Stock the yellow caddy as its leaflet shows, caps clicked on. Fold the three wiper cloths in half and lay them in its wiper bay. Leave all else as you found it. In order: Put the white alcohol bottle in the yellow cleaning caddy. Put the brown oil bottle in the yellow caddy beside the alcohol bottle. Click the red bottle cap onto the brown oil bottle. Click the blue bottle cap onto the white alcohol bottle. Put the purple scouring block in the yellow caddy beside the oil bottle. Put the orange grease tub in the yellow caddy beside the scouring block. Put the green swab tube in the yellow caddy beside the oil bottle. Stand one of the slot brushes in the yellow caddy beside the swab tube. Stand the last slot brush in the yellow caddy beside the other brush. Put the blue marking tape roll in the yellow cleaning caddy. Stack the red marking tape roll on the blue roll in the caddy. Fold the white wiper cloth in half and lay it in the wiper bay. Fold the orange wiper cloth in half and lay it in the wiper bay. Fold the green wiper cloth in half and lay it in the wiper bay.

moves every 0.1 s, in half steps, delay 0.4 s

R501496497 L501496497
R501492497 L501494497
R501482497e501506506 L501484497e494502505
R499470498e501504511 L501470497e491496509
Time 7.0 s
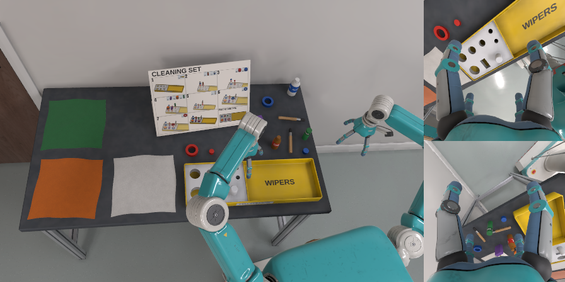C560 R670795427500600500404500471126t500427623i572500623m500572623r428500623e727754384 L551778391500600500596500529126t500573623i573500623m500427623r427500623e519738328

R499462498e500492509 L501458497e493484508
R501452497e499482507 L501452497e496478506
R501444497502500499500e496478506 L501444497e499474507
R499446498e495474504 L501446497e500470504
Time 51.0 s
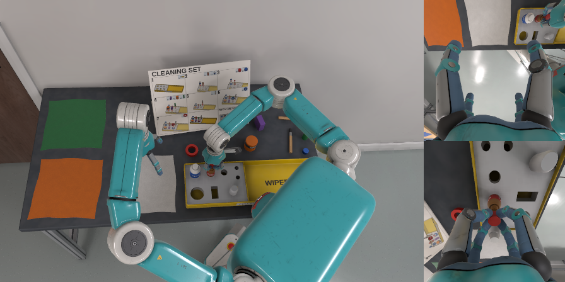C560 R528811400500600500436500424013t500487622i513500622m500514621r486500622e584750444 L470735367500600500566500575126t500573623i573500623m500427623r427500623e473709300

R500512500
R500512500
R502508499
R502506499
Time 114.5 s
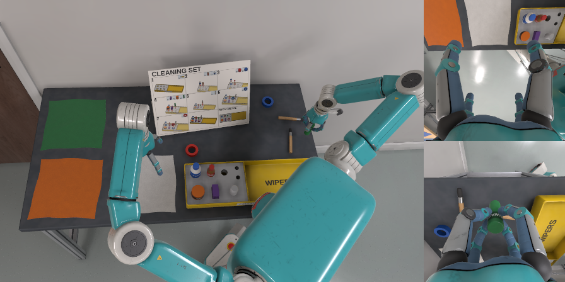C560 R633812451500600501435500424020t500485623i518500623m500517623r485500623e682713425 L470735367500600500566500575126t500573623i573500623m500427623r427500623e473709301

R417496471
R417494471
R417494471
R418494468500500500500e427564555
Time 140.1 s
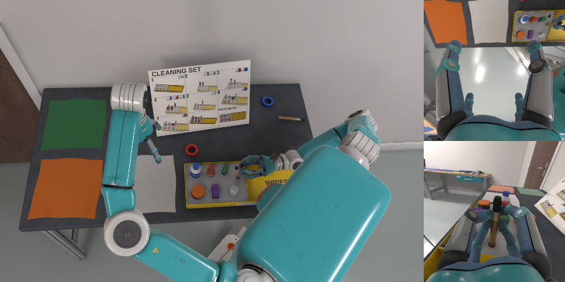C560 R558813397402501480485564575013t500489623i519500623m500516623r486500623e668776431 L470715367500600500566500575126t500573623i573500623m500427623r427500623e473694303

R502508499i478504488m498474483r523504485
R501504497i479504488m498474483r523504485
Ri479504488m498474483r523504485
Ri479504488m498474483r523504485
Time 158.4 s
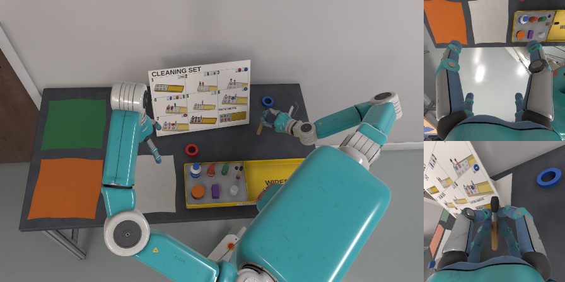C560 R584808457436542565532591472016t500487622i515500622m500516622r486500622e682753435 L470715367500600500566500575126t500573623i573500623m500427623r427500623e473694303

R473488462520472504500
R473490462518474505500
R473490462518474505500
R475490461520474504500
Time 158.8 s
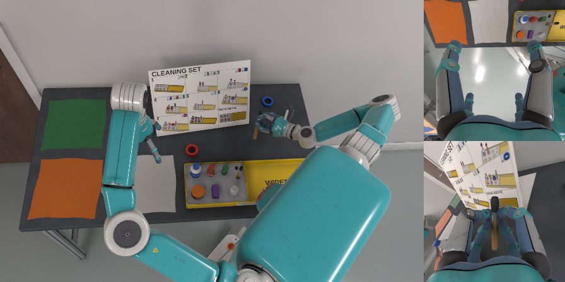C560 R577805450423533555534594492016t500487622i515500622m500516622r486500622e681756434 L470715367500600500566500575126t500573623i573500623m500427623r427500623e473694303

R476490460520474504500
R477492458520474506500
R479492457520474506500
R482494458519474507500e489512501
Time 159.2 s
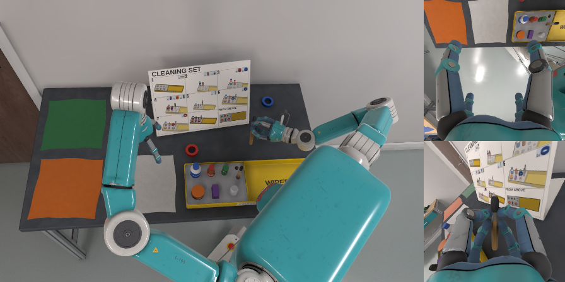C560 R570803441412523542531594513016t500487622i515500622m500516622r486500622e680759433 L470715367500600500566500575126t500573623i573500623m500427623r427500623e473694303

R480494459519474507500
R482494458520474506500
R484494457521476507500
R485496454521476507500
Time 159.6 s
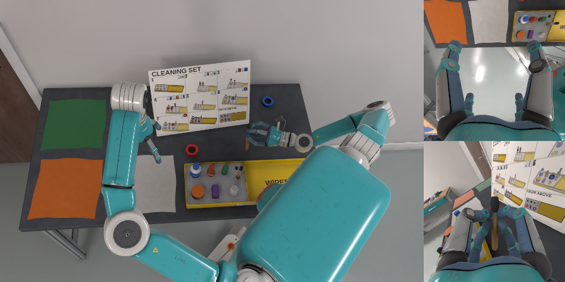C560 R565802432405515527524591533016t500487622i515500622m500516622r486500622e679763432 L470715367500600500566500575126t500573623i573500623m500427623r427500623e473694303

R487498455521476507500
R488498457521476507500
R487500455521476507500
R487508460520478508500
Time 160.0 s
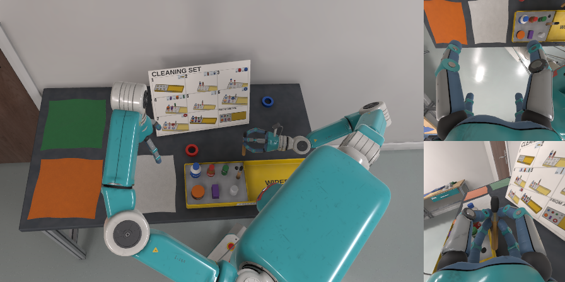C560 R561801422401507510511586550016t500487622i515500622m500516622r486500622e677766433 L470715367500600500566500575126t500573623i573500623m500427623r427500623e473694303

R491518467516482506500
R495530480510488502500
R498534492
R501522497
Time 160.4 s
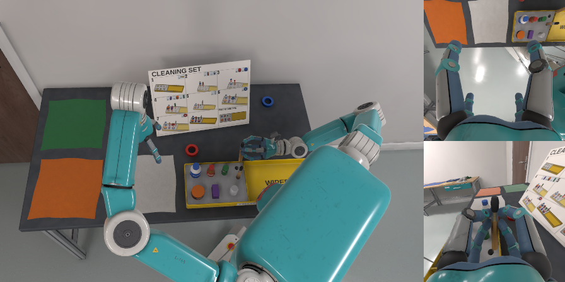C560 R558801412400502492497577564016t500487622i515500622m500516622r486500622e672768434 L470715367500600500566500575126t500573623i573500623m500427623r427500623e473694303

hold
hold
hold
hold
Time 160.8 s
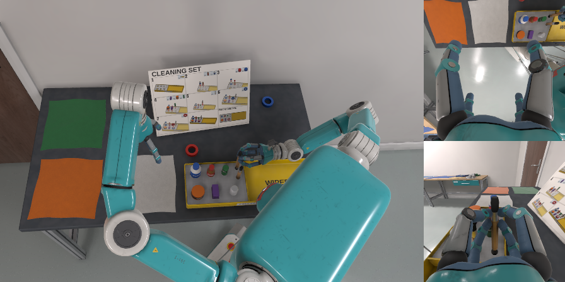C560 R556808407401500483489571569016t500487622i515500622m500516622r486500622e667770436 L470715367500600500566500575126t500573623i573500623m500427623r427500623e473694303

R500502500
R500506500
R500508500
R502508499
R502508499
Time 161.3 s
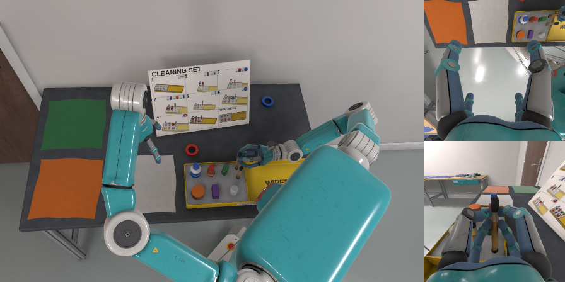C560 R556809407401501483489571569016t500487622i515500622m500516622r486500622e667771436 L470715367500600500566500575126t500573623i573500623m500427623r427500623e473694303

R502506499
R501502497
hold
hold
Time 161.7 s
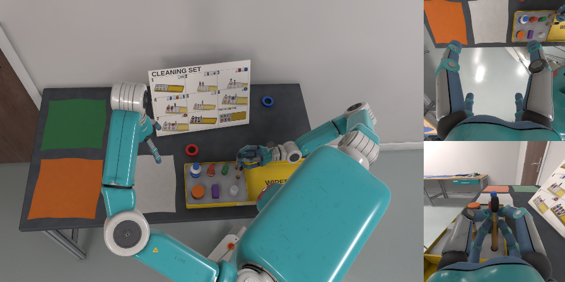C560 R556811407401501483489571569016t500487622i515500622m500516622r486500622e666772436 L470715367500600500566500575126t500573623i573500623m500427623r427500623e473694303

R500498500
hold
R502500499
R502504499
R502506499
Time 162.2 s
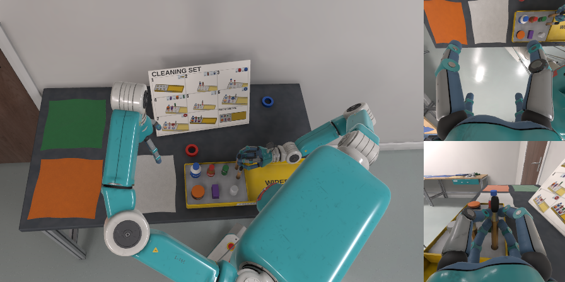C560 R556812407401501483489571569016t500487622i515500622m500516622r486500622e666772435 L470715367500600500566500575126t500573623i573500623m500427623r427500623e473694303

R502508499
R502510499
R501510497
R502508499
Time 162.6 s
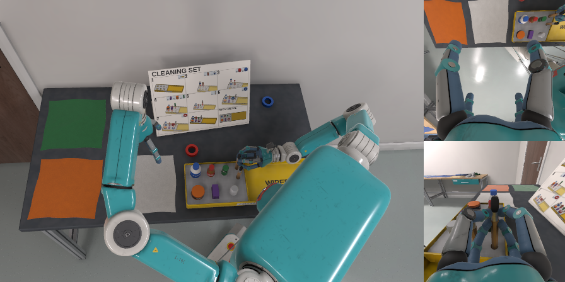C560 R556813407401501483489571569016t500487622i515500622m500516622r486500622e665773435 L470715367500600500566500575126t500573623i573500623m500427623r427500623e473694303

R500506500
hold
hold
hold
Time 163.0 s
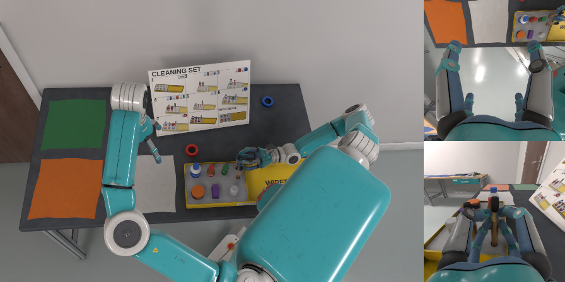C560 R556815407401500483489571569016t500487622i515500622m500516622r486500622e665774435 L470715367500600500566500575126t500573623i573500623m500427623r427500623e473694303

hold
Rt500511494i486500493m500483491r516500492
Rt500504498i495500498m500494498r506500498
Rt500499500i501500500m500501500r499500500
Rt500498500i502500500m500502500r498500500
Rt500497499i503500499m500503499r497500499
Rt500496500i504500500m500503500r496500500
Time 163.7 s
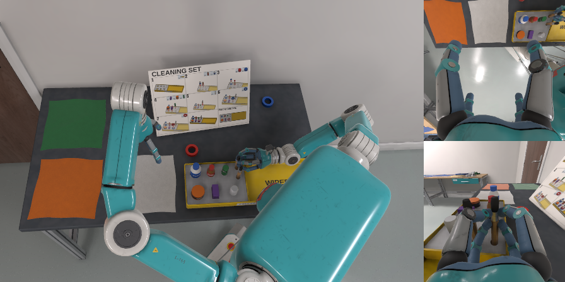C560 R556817407401501483489571569016t500487622i515500622m500516622r486500622e664774435 L470715367500600500566500575126t500573623i573500623m500427623r427500623e473694303

Rt500493500i506500500m500506500r493500500
Rt500494501i505500501m500505501
R502498499i502500501m500502501
Ri501500501
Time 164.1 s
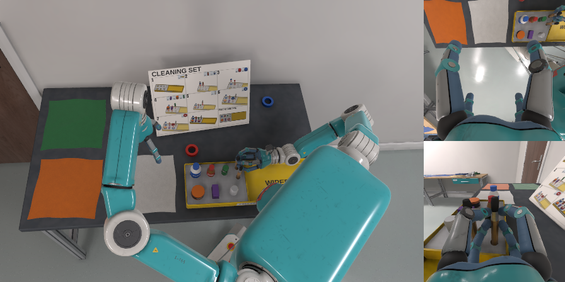C560 R556816407401501483489571569022t500484622i518500622m500519622r483500623e664774435 L470715367500600500566500575126t500573623i573500623m500427623r427500623e473694303

hold
hold
hold
R509496500
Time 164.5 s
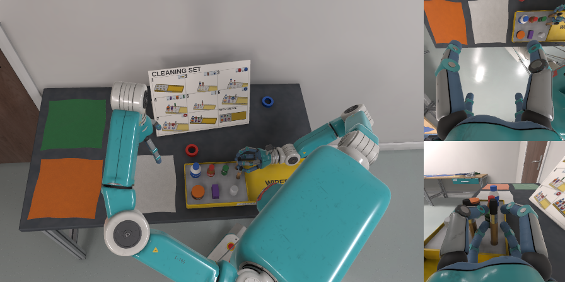C560 R556816407401500483489571569034t500477623i523500622m500524623r477500623e664774435 L470715367500600500566500575126t500573623i573500623m500427623r427500623e473694303

R516494501
R526492503
R531490505
R534490506501502502500
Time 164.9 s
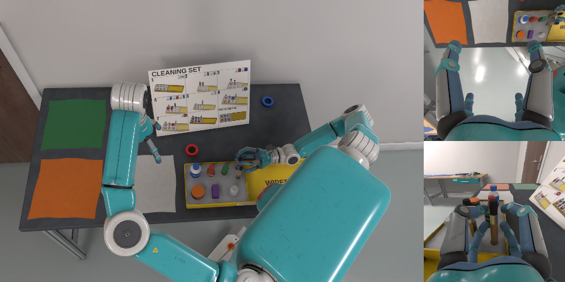C560 R556817407401501483489571569033t500477623i524500623m500524623r476500623e664774435 L470715367500600500566500575126t500573623i573500623m500427623r427500623e473694303

R533490504
R528492502
R519494502
R510496502
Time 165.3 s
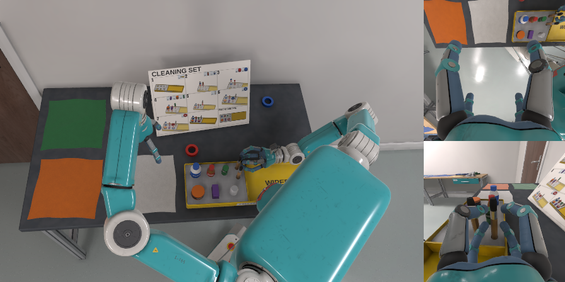C560 R561815408401501483489571569033t500477623i524500623m500524623r476500623e667771435 L470715367500600500566500575126t500573623i573500623m500427623r427500623e473694303

hold
hold
hold
hold
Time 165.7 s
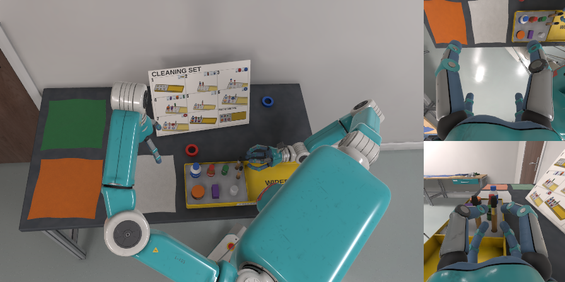C560 R567814409401500484489571570033t500477623i524500623m500524623r476500623e671767436 L470715367500600500566500575126t500573623i573500623m500427623r427500623e473694303

hold
hold
hold
hold
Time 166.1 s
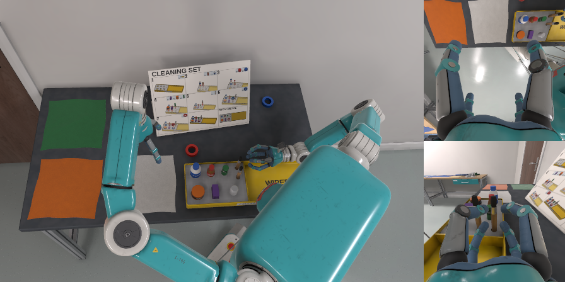C560 R567814409401500484489571569033t500477623i524500623m500524623r476500623e671767436 L470715367500600500566500575126t500573623i573500623m500427623r427500623e473694303

hold
hold
hold
hold
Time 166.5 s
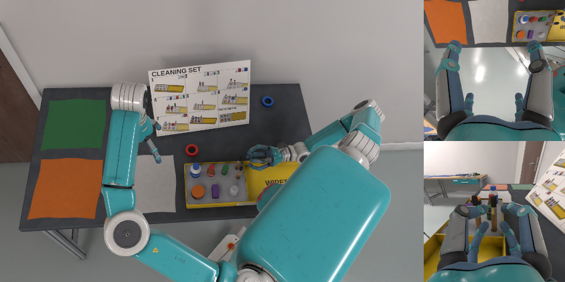C560 R567814409401500484489571570033t500477623i524500623m500524623r476500623e671767436 L470715367500600500566500575126t500573623i573500623m500427623r427500623e473694303

hold
hold
hold
hold
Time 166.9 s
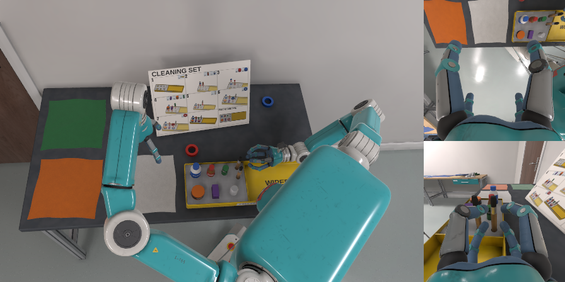C560 R567814409401500484489571570033t500477623i524500623m500524623r476500623e671767436 L470715367500600500566500575126t500573623i573500623m500427623r427500623e473694303

hold
R503496510496506500500t500499500i501500500m500501500
R502492523490514498500t500498500i502500500m500502500r498500500
R503490539488522497500
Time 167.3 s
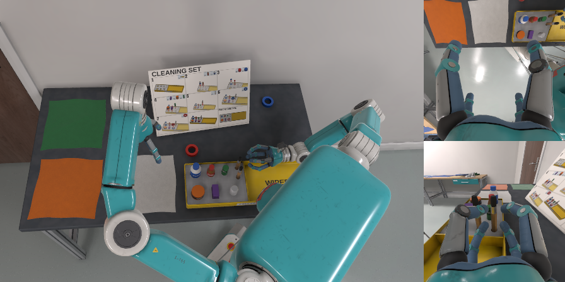C560 R567814409401500484489571570033t500477623i524500623m500524623r476500623e671767436 L470715367500600500566500575126t500573623i573500623m500427623r427500623e473694303

R501490548485528496500t500497500i502500500m500502500r498500500
R503490552483530497500
R504490554483530497500t500498500i502500500m500502500r498500500
R506488553483532497500e514498491
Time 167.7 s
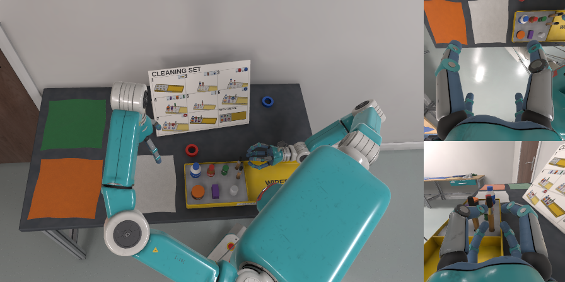C560 R567814412401500489493574567035t500476623i524500623m500524623r476500623e672767435 L470715367500600500566500575126t500573623i573500623m500427623r427500623e473694303

R510490553483532497500t500498500i502500500m500502500r497500500e514498491
R515492555484532499500i502500500m500502500
R519490553485532501500t500498500i503500500m500503500r498500500
R521490552484532499500i502500500m500502500
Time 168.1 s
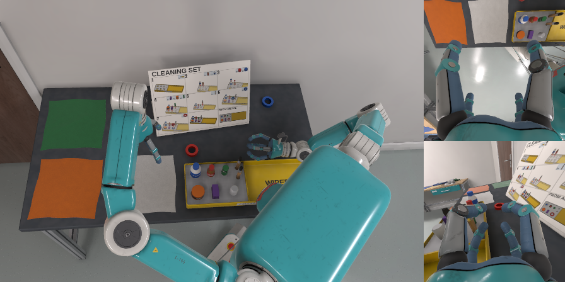C560 R568812424401502511508581558040t500473623i526500623m500526623r474500623e677767432 L470715367500600500566500575126t500573623i573500623m500427623r427500623e473694303

R519490553484532499500t500498500i502500500m500502500r498500500
R521492552485532501500
R523494551485532501500t500498500i502500500m500502500r498500500
R524494549485532501500
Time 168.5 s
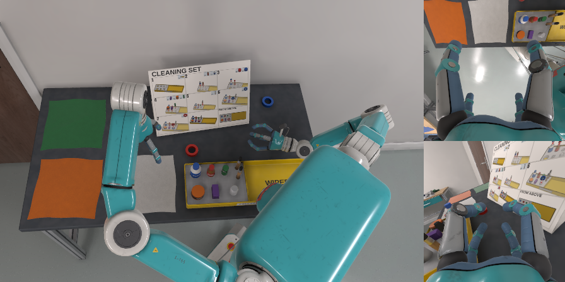C560 R571810436406506534521588543044t500471623i529500623m500529623r471500623e680766430 L470715367500600500566500575126t500573623i573500623m500427623r427500623e473694303

R525494548485532501500t500498500i502500500m500502500r498500500
R525496548483532502500i502500500
R525496548483532502500t500498500i502500500m500502500r497500500
R524496546486532502500i502500500m500502500
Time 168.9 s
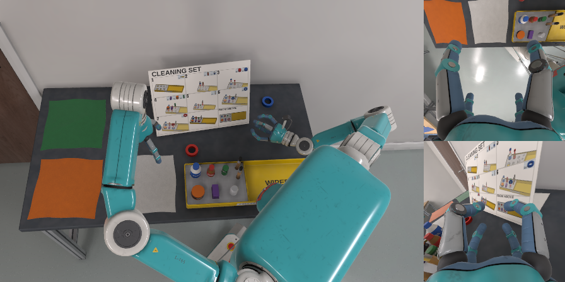C560 R576809448417511554530592526048t500469623i531500623m500531623r469500623e681766429 L470715367500600500566500575126t500573623i573500623m500427623r427500623e473694303

R523496542486530502500t500498500i502500500m500503500r498500500e491498509
R519498540484530503500m500502500
R518500538484532503500t500498500i502500500m500502500r498500500
R519502535484532503500
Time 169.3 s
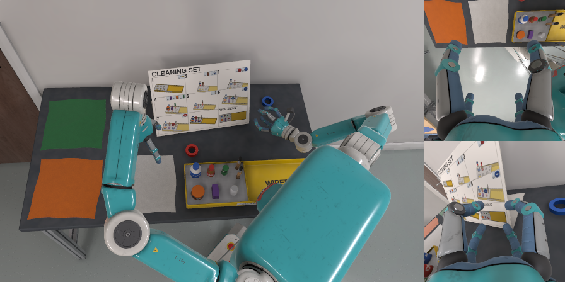C560 R582808460432519571533594507052t500467623i533500623m500533623r467500623e682765429 L470715367500600500566500575126t500573623i573500623m500427623r427500623e473694303

R519502535484530503500t500498500i502500500m500502500r498500500
R517502536484530503500i502500500r498500500
R516504532482532504500t500498500i503500500m500502500r498500500
R514504529482530504500t500498500i502500500r498500500
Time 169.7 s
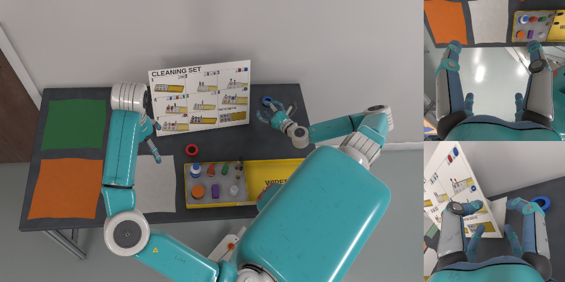C560 R587809469450526582529595488057t500465623i535500623m500535623r465500623e679766430 L470715367500600500566500575126t500573623i573500623m500427623r427500623e472694303

R513504527482530504500t500498500i502500500m500502500r498500500
R512506525482530504500t500498500m500502500r498500500
R510508524480528505500t500498500i502500500m500503500r498500500
R509506522481528507500i502500500r498500500
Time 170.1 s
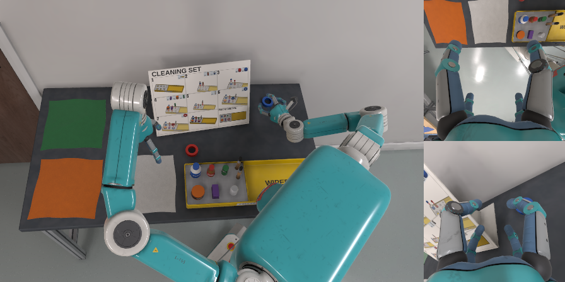C560 R591810477469536588521593470060t500463623i537500623m500537623r463500623e676769431 L470715367500600500566500575126t500573623i573500623m500427623r427500623e472694303

R508508521481530507500t500498500i503500500m500502500r497500500
R505508520481528507500i502500500m500502500
R504508518478526506500t500498500i502500500m500502500r498500500
R502508514479526508500i502500500
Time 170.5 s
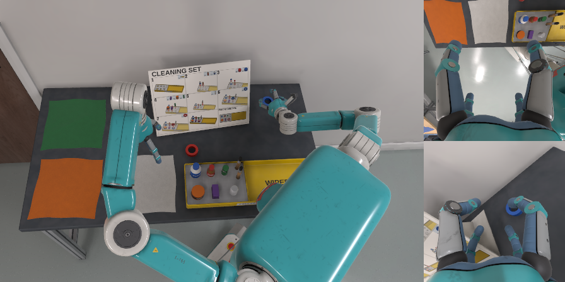C560 R594812483487548587509588453065t500461623i539500623m500539623r461500623e671772432 L470715367500600500566500575126t500573623i573500623m500427623r427500623e472694303

R500508513479528508500t500498500i502500500m500502500r498500500
R500506513479528508500i502500500m500502500
R501504515479526508500t500498500
R502504514478524509500
